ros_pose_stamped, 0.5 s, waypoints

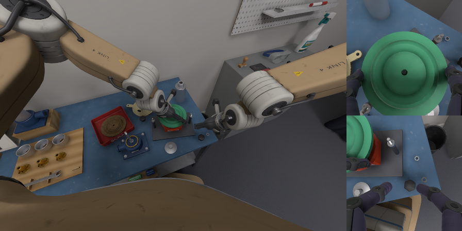R 354 -105 131, 34 18 -92, 20 -97 -12, 39, tips 0 -28 146, 0 28 146. L 413 48 118, 39 -22 -89, -46 -89 1, 126, tips 0 73 146, 0 -72 146. Base. Head 6 56. Camera 93 7 596, 55 6 -83, 11 -99 0
right_pose: {position: {x: 0.3544, y: -0.1048, z: 0.1308}, orientation: {x: -0.977, y: -0.088, z: -0.179, w: 0.078}}
right_gripper: {position: 0.0390}
right_thumb: {thumb_x: 0.0000, thumb_y: -0.0280, thumb_z: 0.1460}
right_index: {index_x: 0.0000, index_y: 0.0276, index_z: 0.1462}
left_pose: {position: {x: 0.4126, y: 0.0478, z: 0.1179}, orientation: {x: 0.945, y: -0.230, z: 0.224, w: 0.061}}
left_gripper: {position: 0.1261}
left_thumb: {thumb_x: 0.0000, thumb_y: 0.0734, thumb_z: 0.1462}
left_index: {index_x: 0.0000, index_y: -0.0717, index_z: 0.1464}
base: {forward: 0.0000, left: 0.0000, turn_left: 0.000}
head: {pan: 0.107, tilt: 0.978}

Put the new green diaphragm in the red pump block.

right_pose: {position: {x: 0.3541, y: -0.1040, z: 0.1310}, orientation: {x: -0.977, y: -0.088, z: -0.179, w: 0.078}}
right_gripper: {position: 0.0391}
right_thumb: {thumb_x: 0.0000, thumb_y: -0.0273, thumb_z: 0.1458}
right_index: {index_x: 0.0000, index_y: 0.0277, index_z: 0.1461}
left_pose: {position: {x: 0.4126, y: 0.0485, z: 0.1058}, orientation: {x: 0.940, y: -0.242, z: 0.233, w: 0.068}}
left_gripper: {position: 0.1142}
left_thumb: {thumb_x: 0.0000, thumb_y: 0.0578, thumb_z: 0.1503}
left_index: {index_x: 0.0000, index_y: -0.0486, index_z: 0.1512}
head: {pan: 0.109, tilt: 0.977}
